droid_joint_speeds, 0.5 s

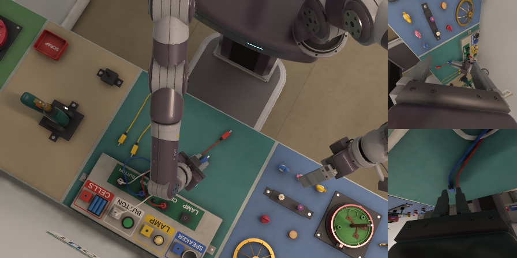R joints -25 97 12 20 -156 -78 34, 426 77 37, -53 19 -83, -34 -94 0, 20. L joints 53 30 10 129 73 37 118, 340 346 259, 45 -36 -82, 73 -38 57, 94. Torso joints 825. Base. Camera 606 147 1385, -19 -10 -98, -48 87 1

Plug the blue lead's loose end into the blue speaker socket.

[-0.04, 0.04, 0.00, 0.00, 0.00, 0.08, 0.00, 0.79, 0.00, -0.01, 0.00, 0.00, -0.01, 0.00, 0.01, 0.00, -0.002, 0.000, 0.000, 0.000]
